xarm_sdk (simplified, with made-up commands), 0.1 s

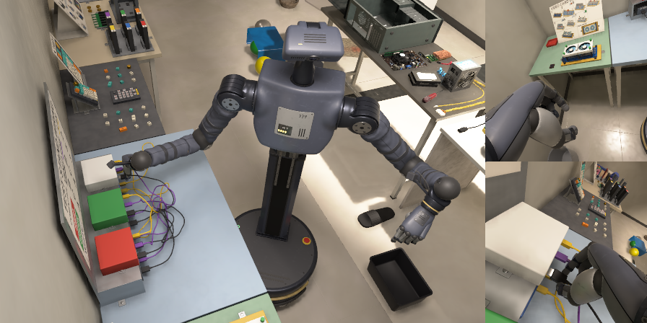R 221 -625 127, 9 -21 -97, -83 -56 4, 6, tips 15 33 124, 15 63 126, 7 45 63, -10 43 56, -22 42 51. L 365 400 292, -8 -18 -98, -90 43 0, 16, tips 15 -25 124, 15 -70 125, 6 -43 74, -10 -40 66, -21 -39 60. Base. Camera 1197 -2 1423, -67 -10 -74, -21 98 5
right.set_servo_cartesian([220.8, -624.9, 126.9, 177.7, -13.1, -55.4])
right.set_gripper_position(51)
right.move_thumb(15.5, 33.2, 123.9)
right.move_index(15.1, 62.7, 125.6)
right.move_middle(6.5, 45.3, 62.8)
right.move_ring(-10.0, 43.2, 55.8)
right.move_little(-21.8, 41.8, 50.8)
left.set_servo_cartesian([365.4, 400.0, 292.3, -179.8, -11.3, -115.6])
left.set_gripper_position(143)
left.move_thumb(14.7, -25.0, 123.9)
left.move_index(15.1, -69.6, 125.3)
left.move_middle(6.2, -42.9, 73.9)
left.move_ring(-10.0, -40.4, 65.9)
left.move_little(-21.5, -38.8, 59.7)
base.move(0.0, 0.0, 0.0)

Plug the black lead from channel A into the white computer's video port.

right.set_servo_cartesian([222.4, -627.7, 126.8, 177.7, -13.1, -55.4])
right.set_gripper_position(0)
right.move_thumb(17.0, 48.1, 119.0)
right.move_index(17.4, 46.3, 120.3)
right.move_middle(6.5, 45.4, 62.8)
right.move_ring(-10.3, 42.7, 55.8)
right.move_little(-21.4, 41.6, 51.1)
left.set_servo_cartesian([365.5, 400.0, 292.3, -179.8, -11.3, -115.6])
left.set_gripper_position(146)
left.move_thumb(14.8, -24.9, 124.0)
left.move_index(14.9, -69.2, 125.2)
left.move_middle(6.0, -43.1, 74.2)
left.move_ring(-10.0, -40.4, 65.5)
left.move_little(-21.3, -38.7, 59.8)
